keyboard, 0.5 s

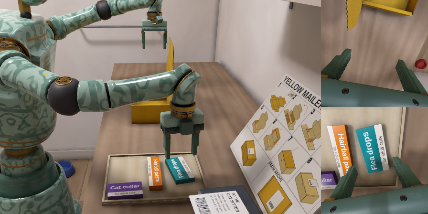R 61 459 736, 0 100 -1, 96 0 27, 68. L -27 307 1412, -1 100 1, -100 -1 -4, 85. Base. Camera 542, 0 40 92, 100 -1 0

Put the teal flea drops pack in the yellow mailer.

R> f55 w7
